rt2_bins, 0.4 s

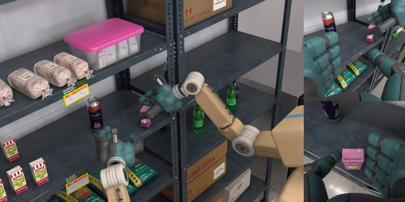R 776 11 1332, 71 36 -61, 45 -89 0, 55, tips 0 -42 180, 43 39 183, 14 39 183, -14 39 183, -43 39 183. L 648 262 1378, 72 -67 -19, -68 -74 1, 64, tips 0 46 180, 43 -44 183, 14 -44 183, -14 -44 183, -43 -44 183. Camera -362 987 2299, 64 -57 -52, -69 -72 -6

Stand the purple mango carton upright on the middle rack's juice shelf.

0 124 128 129 129 127 132 181 128 133 128 128 122 128 128 121 128 128 122 128 128 122 128 128 128 128 128 128 128 150 128 128 128 128 128 128 128 128 128 128 128 128 128 128 128
